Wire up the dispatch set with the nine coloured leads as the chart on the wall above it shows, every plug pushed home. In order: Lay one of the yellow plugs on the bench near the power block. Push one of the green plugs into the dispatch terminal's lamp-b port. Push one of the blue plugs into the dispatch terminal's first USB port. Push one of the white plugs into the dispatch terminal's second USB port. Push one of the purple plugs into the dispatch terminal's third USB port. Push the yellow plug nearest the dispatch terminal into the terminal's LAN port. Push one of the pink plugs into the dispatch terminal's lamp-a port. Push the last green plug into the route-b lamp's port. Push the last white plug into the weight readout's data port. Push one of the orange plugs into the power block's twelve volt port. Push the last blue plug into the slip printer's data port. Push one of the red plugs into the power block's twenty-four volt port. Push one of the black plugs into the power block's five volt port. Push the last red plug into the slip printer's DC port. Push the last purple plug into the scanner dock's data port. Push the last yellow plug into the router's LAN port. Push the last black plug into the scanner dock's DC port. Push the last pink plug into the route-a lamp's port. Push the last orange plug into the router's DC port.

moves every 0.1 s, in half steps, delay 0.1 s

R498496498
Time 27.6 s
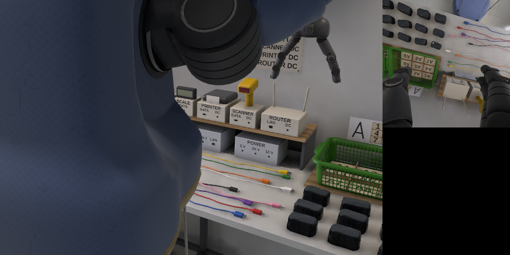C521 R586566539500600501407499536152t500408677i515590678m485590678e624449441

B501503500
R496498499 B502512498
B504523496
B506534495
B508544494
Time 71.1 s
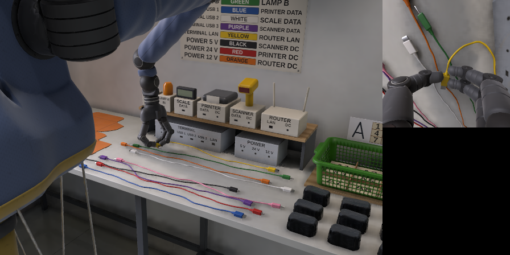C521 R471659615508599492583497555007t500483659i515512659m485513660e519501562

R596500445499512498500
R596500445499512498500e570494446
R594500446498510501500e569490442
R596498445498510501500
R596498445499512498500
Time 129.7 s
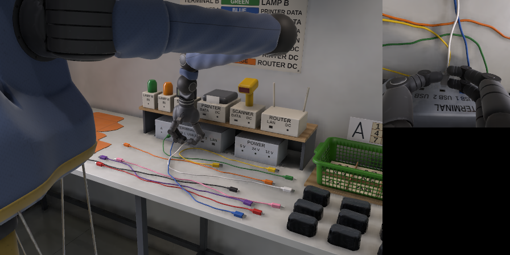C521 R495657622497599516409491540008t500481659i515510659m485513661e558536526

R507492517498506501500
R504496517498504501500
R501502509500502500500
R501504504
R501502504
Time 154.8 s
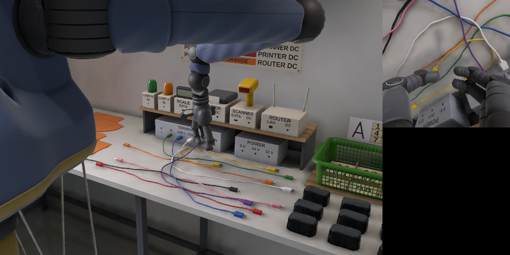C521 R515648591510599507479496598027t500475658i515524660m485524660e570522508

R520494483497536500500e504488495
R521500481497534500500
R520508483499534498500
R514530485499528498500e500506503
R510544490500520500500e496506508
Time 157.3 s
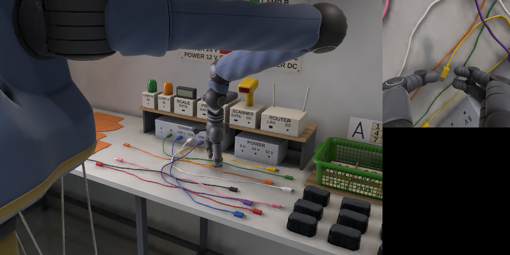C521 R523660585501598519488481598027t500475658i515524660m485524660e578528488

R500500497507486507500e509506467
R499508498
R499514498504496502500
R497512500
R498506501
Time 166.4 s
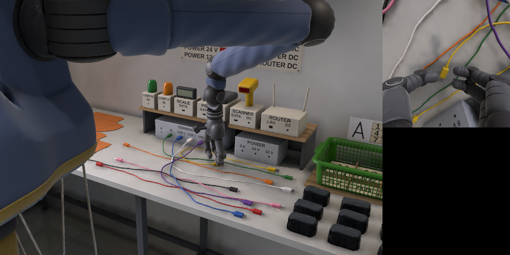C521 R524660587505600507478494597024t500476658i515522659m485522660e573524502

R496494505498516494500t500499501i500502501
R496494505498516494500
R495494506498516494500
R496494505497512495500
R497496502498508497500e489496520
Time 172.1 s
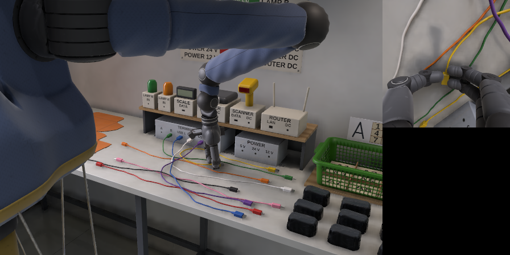C521 R523665586512599509490492599006t500483659i515511660m485513660e571527505

R493454500
R490438500
R487432502500490500500e503462498
R486436508499480498500
R485460510499472498500
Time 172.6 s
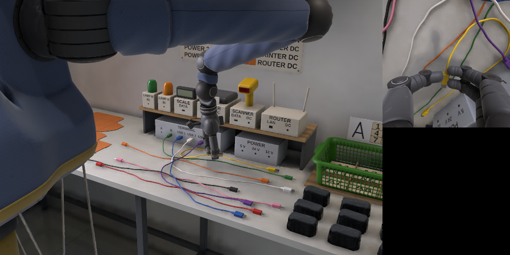C521 R521651587511599510485492599006t500483659i515511660m485513660e572518503

R484486512498466501500
R485498510498464501500
R486500512500466500500
R484500512500466500500e498496504
R484498512500464500500
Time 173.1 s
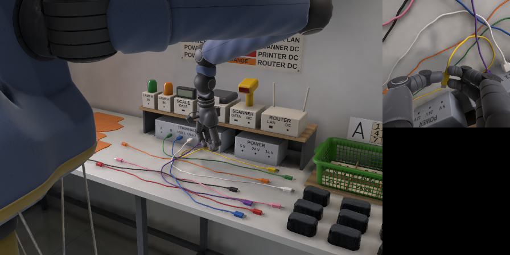C521 R517649590508599512456493589006t500483659i515511660m485513660e572517504

R484498512500464500500
R485500510500464500500
R484500512500464500500
R484498512500464500500
R484498512500464500500e496494508
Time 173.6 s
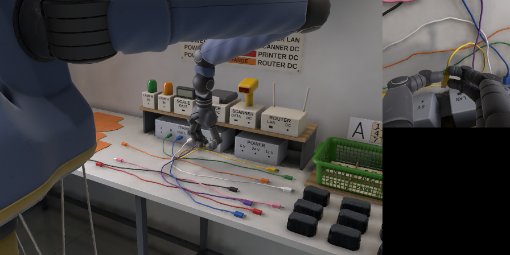C521 R513649593504599514428493569006t500483659i515511660m485513660e571517506

R485500513500466500500
R491506521500468500500
R500516532500470500500
R513524542501480502500
R521526544503492500500
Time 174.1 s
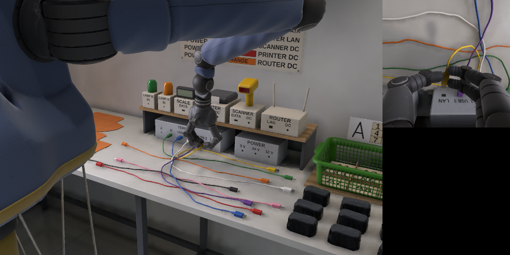C521 R512652600500599514411493545006t500483659i515511660m485513660e568517511

R520520535502498499500e489510520
R511510522e492506516
R505502511
R501500504
R498500501
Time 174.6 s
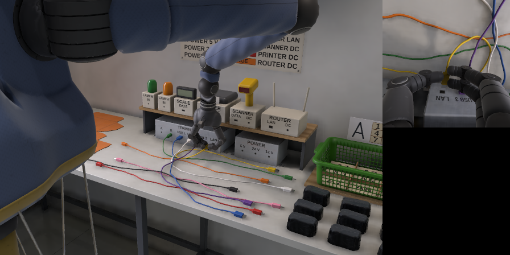C521 R516657607499599515410493543006t500483659i515511660m485513660e567519514

hold
hold
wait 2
R499496498
hold
hold
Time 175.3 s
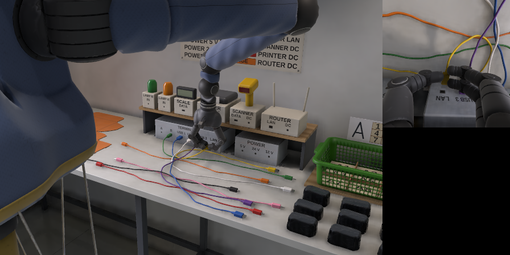C521 R516657607499599515410493543006t500483659i515511660m485513660e567519514

R501496504502498499500
R505496511505498497500
R506498513508500497500
R505498511506500498500
R505498507503500498500
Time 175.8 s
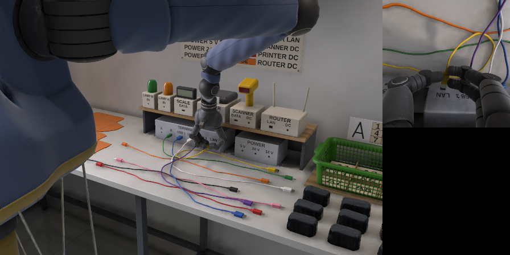C521 R518657610501598519410493542006t500483659i515511660m485513660e567520513

R502500506
R502504506
R500504507
R501500504
R501496504
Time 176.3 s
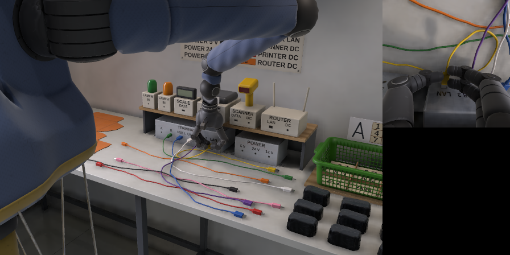C521 R519658612501598519410493542006t500483659i515511660m485513660e567521514

R501496504
R501496504
R501496504
hold
hold
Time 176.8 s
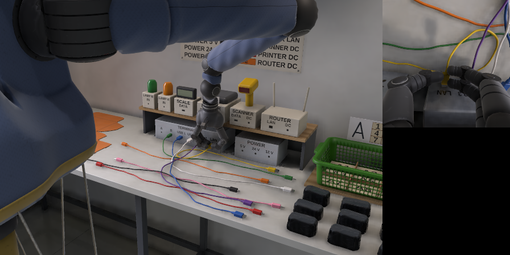C521 R519658612501598519410493542006t500483659i515511660m485513661e566521514

hold
hold
R500496503506500508500
R502496503509500513500
R502496503502500503500
R501498504495500489500e480490538
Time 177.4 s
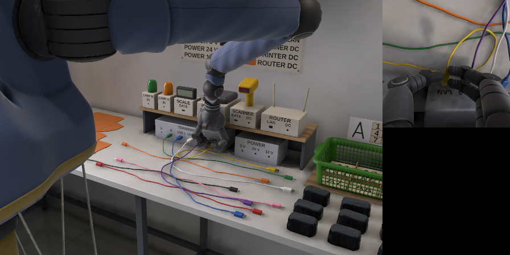C521 R520658613496597522410487542006t500483659i515511660m485513661e568522511

R499498508490500482500t500515491i500489494m500486493
R499496508489500481500
R501496509
R505496511499500498500
R508498511502500503500
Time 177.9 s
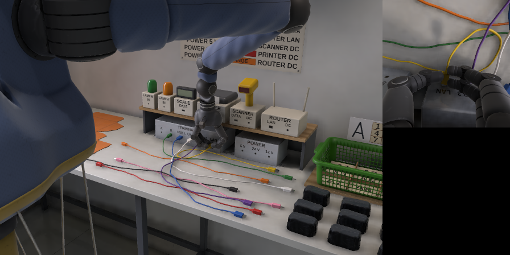C521 R520658613507598516409500542006t500483660i515511660m485513661e563519519

R506498513502502503500
R506498515502502503500
R507498517502500503500
R507498517503500505500
R506498513
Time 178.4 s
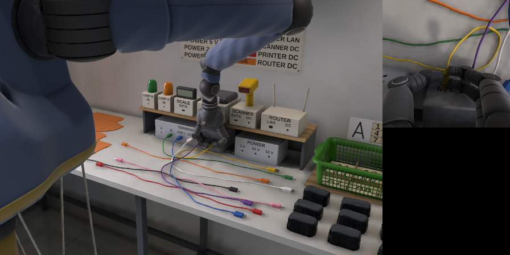C521 R521658614503598518409496542006t500483659i515511660m485513661e565520517

R508498514504500502500
hold
hold
R506498515
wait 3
R505498511
R503496508
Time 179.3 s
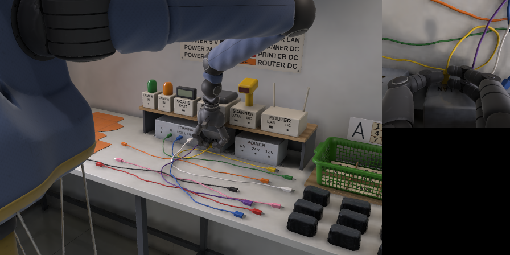C521 R521658614502598519409493542006t500483659i515511660m485513661e566521516

R500496503
R498496501
R498496501t500510493i500494496m500492495
Rt500501497i500504499m500501498
Rt500494499i500511500m500508499
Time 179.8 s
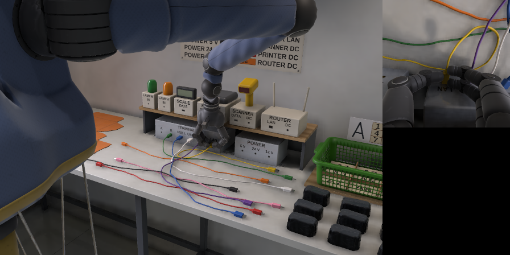C521 R521658614502598519409493542007t500483659i515511659m485513661e566521515

R498496501t500493500i500511501m500509500
Rt500492501i500509501m500509500
Rt500497500i500504500m500507500
Ri500501500
R496494498t500501500
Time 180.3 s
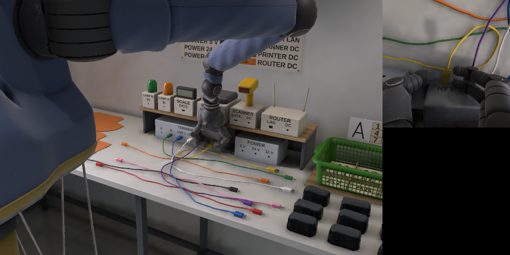C521 R521658614502598520409493542025t500476658i515523660m485524660e566520515

R491482491m500498500
R486466480
R477460464e511480480
R472466454e511480480
R474476460
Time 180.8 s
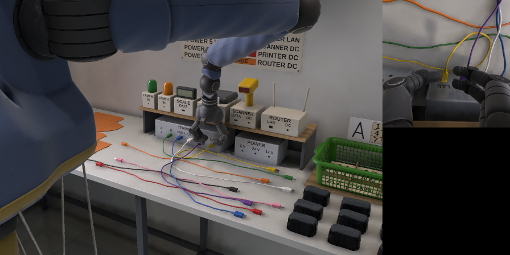C521 R517651609502598520409493542024t500476659i515522660m485523660e568516511

R482484474
R488494484498500501500
R494494492
hold
hold
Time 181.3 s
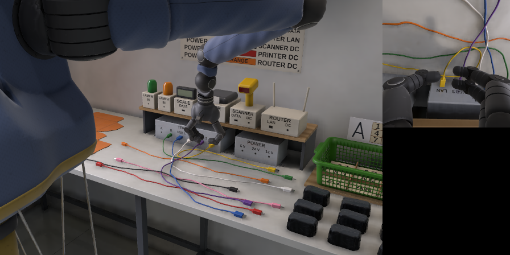C521 R514649604501598520409493542024t500477659i515522660m485523660e569515509

R497496500
hold
R495496496
R488494479500502500500
R484492457500506500500
R496492432500514500500e518496460
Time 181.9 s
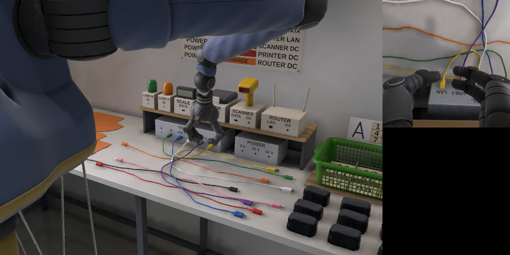C521 R513648599502598519410493544024t500477659i515522660m485523660e571515506

R513494415499524498500t500499500e526496443
R532496409497532500500e529504433
R545494415497536500500
R547498418496538501500
R549498417496538501500
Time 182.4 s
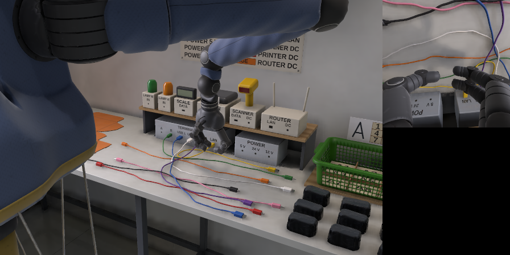C521 R522648576507598517427494568025t500476659i515522660m485523660e578515488

R547498418497538500500e522502423
R549498417497538500500e521500422
R549498417496538501500e519506419
R550496418497538500500e516504418
R549500414497538500500e513510415
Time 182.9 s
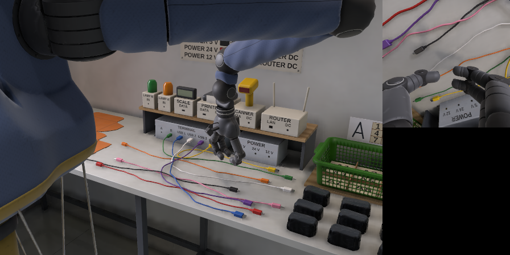C521 R536648554511599511455495589025t500476659i515522660m485523660e583516466

R550494418497538500500e511506414
R549498417496538501500e507506409
R549498417496536501500e504508409
R547496418497536500500e502510408
R550496418498538501500e498510403
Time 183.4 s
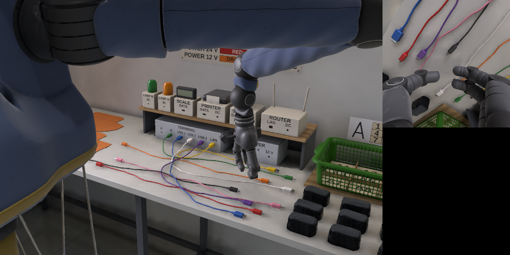C521 R550648531513599505489496599025t500476659i515522660m485523660e585517441

R548502419498538501500e494512404
R547506421498536501500
R537526435497530500500
R525544453497520500500
R513544476497510500500
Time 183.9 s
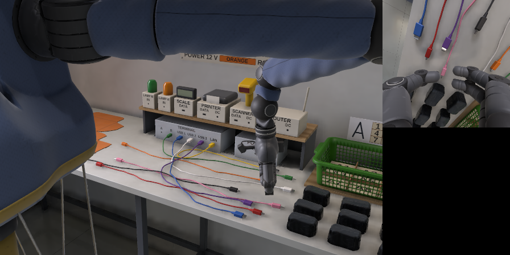C521 R562654513512599500518497598025t500476659i515522660m485523660e584521422

R503530490500504500500
R499516498
R498506497
R497500500e497512492
Re498510494
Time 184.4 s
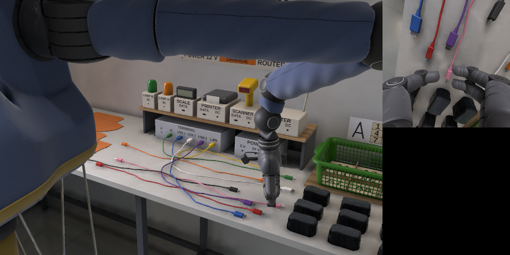C521 R563659512512599500520498598025t500476659i515522660m485523660e583523421

hold
hold
hold
R502508506500504500500
R507518510499508498500
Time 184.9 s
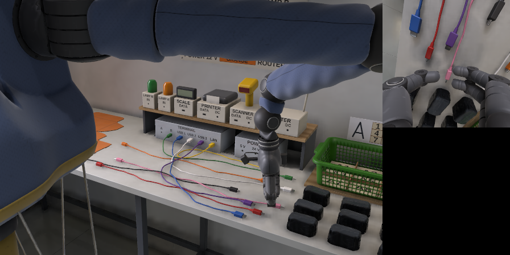C521 R563660512512599500521498598025t500476659i515522660m485523660e584524422

R507522510
R502520503
R499516498
R498512497502502499500
R497506500
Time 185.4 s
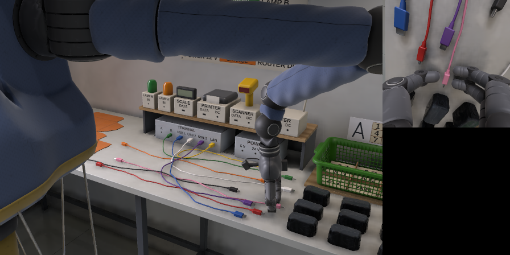C521 R564666513512599499524498597025t500476659i515522660m485523660e584525426

R497504500
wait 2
Ri500501502
Ri500502502
hold
Ri500502503
Rt500501500
hold
Ri500503503
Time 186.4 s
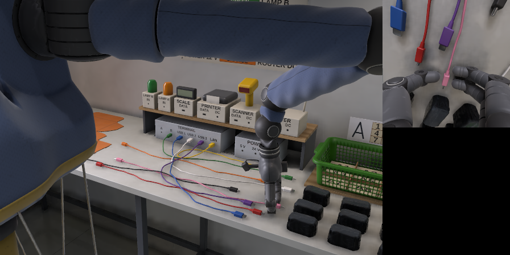C521 R564666514512599500524497597023t500476658i515521659m485523660e584526426

R499500498
R499498498500502500500t500504500i500498502m500496500
Rt500505500i500496501
Rm500496500
R499500498t500503500i500495500m500496500
Rt500503500i500496500m500496500
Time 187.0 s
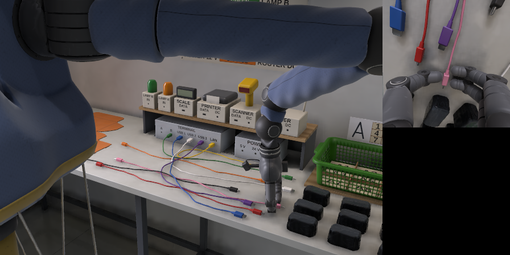C521 R565666514512599500525497597014t500481658i515517659m485518660e584526425

Rt500503500i500496501m500496501
Rt500503500i500496501m500496500
Rt500504500i500496501m500495500
Rt500499500i500501501m500499500
Rt500505497i500497499m500495498
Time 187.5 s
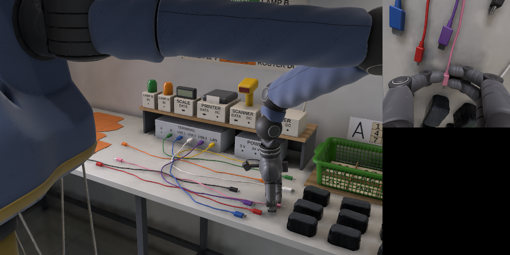C521 R565666514512599500525497597007t500484659i515513660m485514661e584526425

Rt500510493i500492496m500491495
Rt500514492i500489495m500488494
hold
hold
Rt500513492
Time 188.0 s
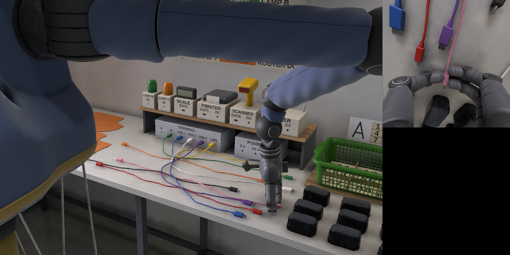C521 R565666514512599500525497597005t500485658i515512659m485513660e584526426

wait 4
R497488500
R496474501
R491452501
R487432506
R479416515497496500500
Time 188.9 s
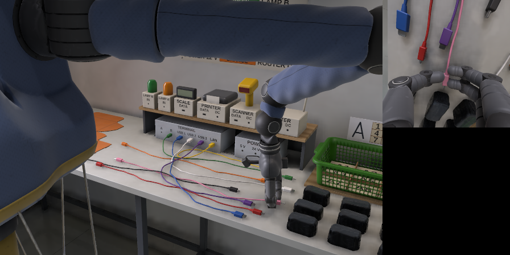C521 R564659514512599500525497597005t500485658i515512659m485513660e584524423

R467412530497490500500e503476522
R452424551496484501500
R440438567496478501500
R432446574496476501500e506472596
R430448574496476501500e502470601
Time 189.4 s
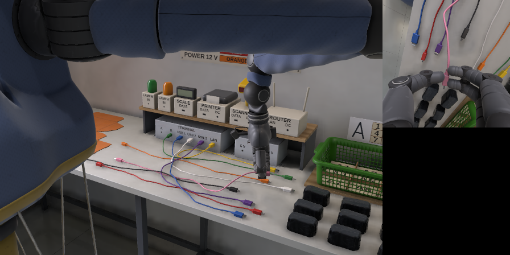C521 R552640526512599500511499599005t500485658i515511659m485513660e585517439

R429448569496476501500e499470596
R429448569496476501500e494466599
R430448571496476501500e486440608
R428450575497474500500e476416615
R428456575497474500500e469426612
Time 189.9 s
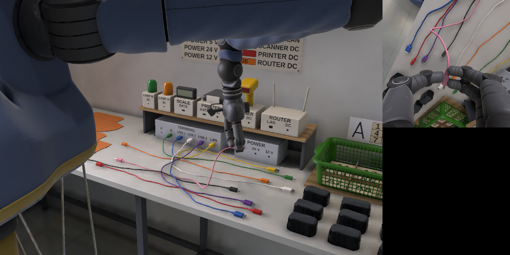C521 R534627545512599499488502599005t500485658i515511659m485513660e582502469

R425466575496474501500e469456605
R425478577497474502500e467478602
R425490577498472501500e462488602
R425506577497472500500e457500609
R423516579497474500500e451506611
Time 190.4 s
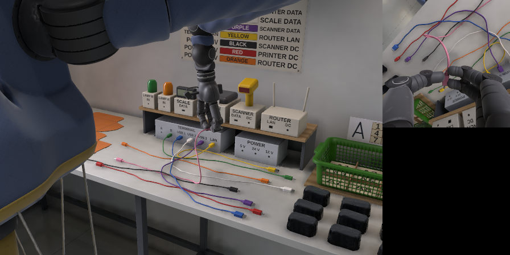C521 R514621566513599499464505593004t500485658i515511659m485513660e570494500

R425524577497474500500e453510599
R427532573499474498500e449520597
R427536573499474498500e446526594
R427534573500474500500e441528590
R427534573500474500500e439526584
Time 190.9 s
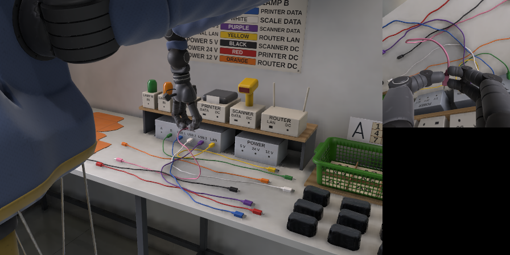C521 R495630587514599499442509581004t500485658i515511659m485513660e554498529

R427534573499474498500e435524582
R427536573499474498500e432530580
R428534575500474497500e430528574
R428534575500472497500e427528571
R427534573500472497500e425530567
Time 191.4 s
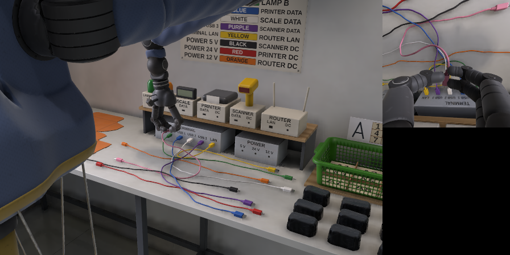C521 R476640608516599500425512565004t500485658i515511659m485513660e534505551

R427534573500474497500e424532563
R430536574500476497500e418530560
R445538575502478499500e424528551
R462538575502480499500e443546537
R490534566502488499500e469556522
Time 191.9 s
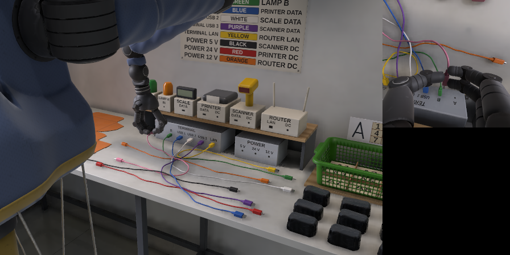C521 R459650628517598503412514546005t500485658i515511659m485513660e513513566

R511532554e482542513
R518522539503498500500
R514516524
R509506513
R505500507
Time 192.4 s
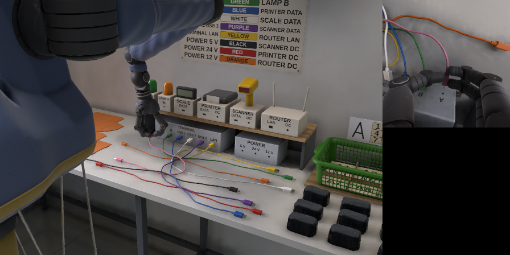C521 R461658640517598503410514542005t500485658i515511659m485513660e510519569

hold
R499498498
hold
hold
hold
R502496506499502498500
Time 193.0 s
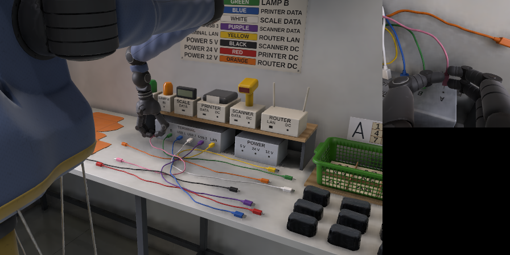C521 R461658641517598504410514542005t500485658i515511659m485513660e510519568

R506496513497504500500
R506500513
R503502508
R501504504
R501502504
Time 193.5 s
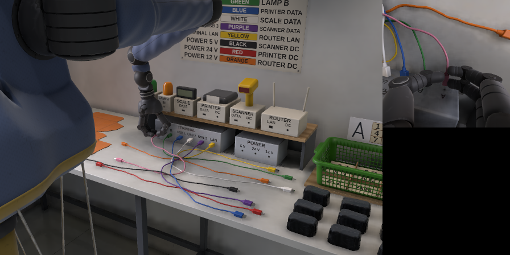C521 R463658644517598502411514543005t500485658i515511659m485513660e509520569

R501500504
R501498504
R502498506
R503498505
R502498503
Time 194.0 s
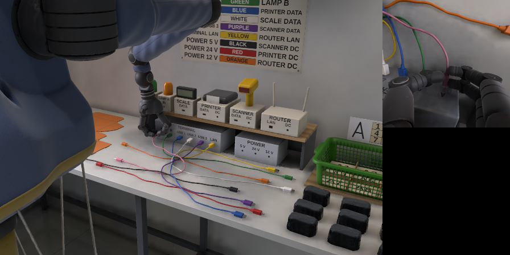C521 R464659645517598503411514543004t500485658i515511659m485513660e508521569

R503498505
hold
hold
hold
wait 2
R502498503
